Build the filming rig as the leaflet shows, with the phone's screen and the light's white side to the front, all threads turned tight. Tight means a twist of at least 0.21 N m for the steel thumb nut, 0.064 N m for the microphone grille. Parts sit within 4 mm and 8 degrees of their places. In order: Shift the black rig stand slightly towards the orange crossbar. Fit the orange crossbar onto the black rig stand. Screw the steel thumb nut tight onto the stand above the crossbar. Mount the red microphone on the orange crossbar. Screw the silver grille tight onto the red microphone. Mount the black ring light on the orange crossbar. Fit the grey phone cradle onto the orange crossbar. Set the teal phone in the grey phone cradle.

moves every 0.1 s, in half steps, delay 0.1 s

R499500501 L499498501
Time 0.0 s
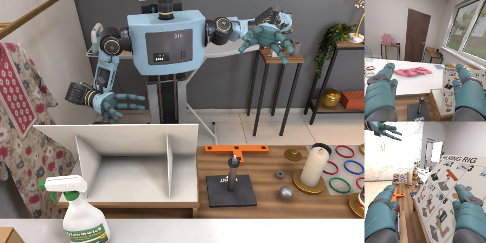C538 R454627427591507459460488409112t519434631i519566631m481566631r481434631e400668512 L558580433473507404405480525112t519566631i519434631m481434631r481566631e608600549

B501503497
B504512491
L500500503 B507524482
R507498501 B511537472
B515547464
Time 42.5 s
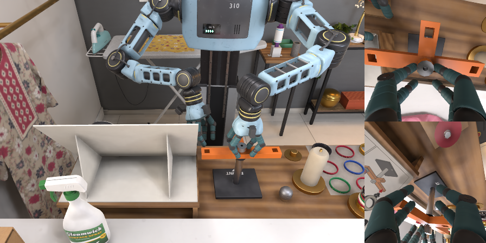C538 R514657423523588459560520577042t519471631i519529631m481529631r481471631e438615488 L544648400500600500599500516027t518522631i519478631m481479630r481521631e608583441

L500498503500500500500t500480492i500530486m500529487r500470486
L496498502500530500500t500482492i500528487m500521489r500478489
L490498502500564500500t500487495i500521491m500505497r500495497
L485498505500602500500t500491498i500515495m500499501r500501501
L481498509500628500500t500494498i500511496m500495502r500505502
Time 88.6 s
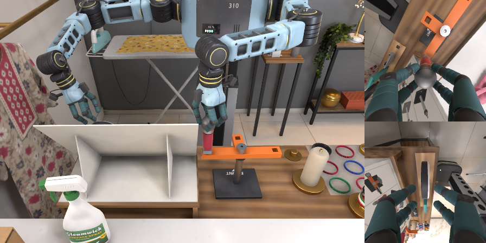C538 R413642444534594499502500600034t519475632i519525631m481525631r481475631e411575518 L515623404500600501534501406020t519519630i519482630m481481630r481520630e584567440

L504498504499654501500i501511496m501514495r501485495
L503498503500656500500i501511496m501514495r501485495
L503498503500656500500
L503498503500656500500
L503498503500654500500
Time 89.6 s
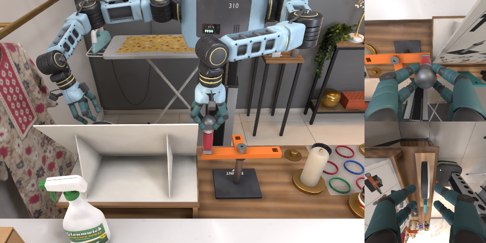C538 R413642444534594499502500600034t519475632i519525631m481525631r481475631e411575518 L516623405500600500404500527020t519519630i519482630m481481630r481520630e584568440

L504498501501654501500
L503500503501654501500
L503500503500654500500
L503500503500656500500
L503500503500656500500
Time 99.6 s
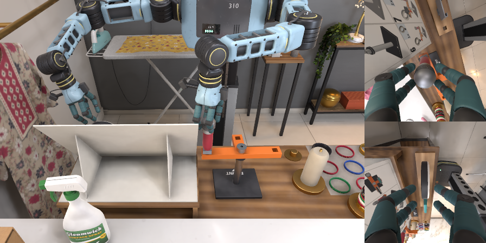C538 R413642444534594499502500600034t519475632i519525631m481525631r481475631e411575518 L515623405500600501524499597036t519526631i519474631m481473631r481527631e584569440

L503500503499352501500
L504498501500350500500
L504498501500352500500
L503498503500352500500
L503500503499352499500
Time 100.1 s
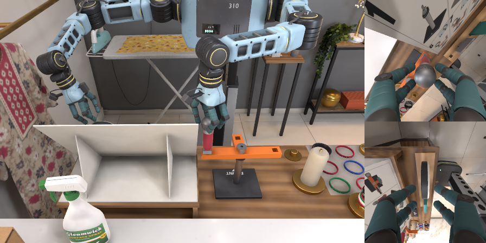C538 R413642444534594499502500600034t519475632i519525631m481525631r481475631e411575518 L516623404500600501428500569036t519526631i519474631m481473631r481527631e584568440

L503498503499352499500
L503498503500352500500
L503498503500352500500
L503500503500350500500
L503500503500350500500
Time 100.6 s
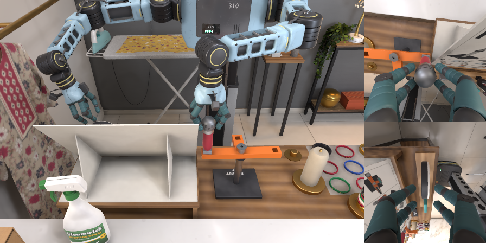C538 R413642444534594499502500600034t519475632i519525631m481525631r481475631e411575518 L515623405500600500404500473036t519526631i519474631m481473631r481527631e584568440

L503498503500352500500
L503498503500352500500
L503498503500352500500
L503500503500352500500
L503498503500352500500
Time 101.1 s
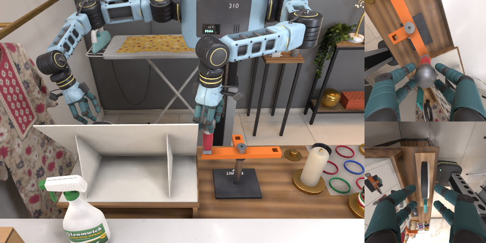C538 R413642444534594499502500600034t519475632i519525631m481525631r481475631e411575518 L515623405500600500476500403036t519526631i519474631m481473631r481527631e584568440

L503498503500352500500e492490500
L503498503500352500500
L503498503500352500500
L503500503500352500500
L503500503500354500500t500495500i500505500m500505500r500495500
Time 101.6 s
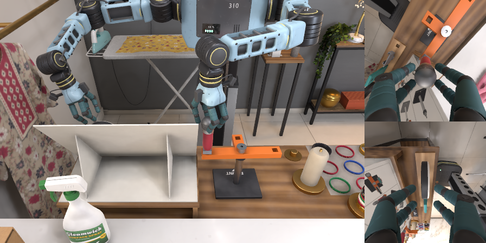C538 R413642444534594499502500600034t519475632i519525631m481525631r481475631e411575518 L515623405500600500572500431036t519526631i519474631m481473631r481527631e584566440

L503500503500364500500t500499500i500501500m500501500r500499500
L503498503500384500500t500496499i500507499m500507499r500493499
L503498503500420500500t500496500i500504500m500504500r500496500
L503498503500456500500
Lt500497501i500503501m500503501r500501501
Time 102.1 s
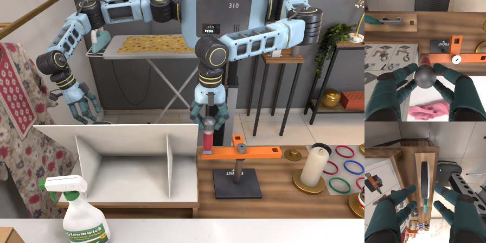C538 R413642444534594499502500600034t519475632i519525631m481525631r481475631e411575518 L515623405500600500600500506026t519521630i519479631m481479630r481521631e584565440

L504498501500502500500t499500500i500502500m500501500r500498500
L504500501500530500500t500496499i500508498m500507498r500491498
L503500503500562500500t500492497i500513495m500513495r500485495
L503500503500600500500t500494498i500510497m500510497r500489497
L503498503501628501500t500494498i500510496m500510497r500489496
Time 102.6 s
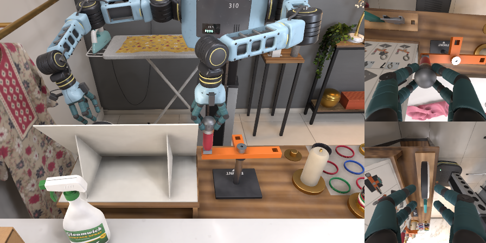C538 R413642444534594499502500600034t519475632i519525631m481525631r481475631e411575518 L515623405500600500600500490021t519519630i519481631m481481630r481520631e584566440

L503498503501646501500t500493498i500512496m500511497r500487496
L503498503501652501500t500492497i500514495m500513495r500486495
L503498503500654500500m500514495r500485495
L503498503500654500500
L503498503499654501500
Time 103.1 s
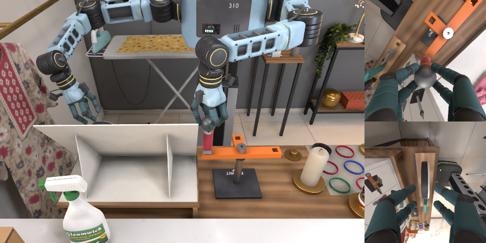C538 R413642444534594499502500600034t519475632i519525631m481525631r481475631e411575518 L516623405500600501543500410021t519518630i519481631m481481630r481519631e584567440

L503498503499656501500
L503498503499656501500
L503498503500656500500
L503498503500654500500
L503498503500654500500
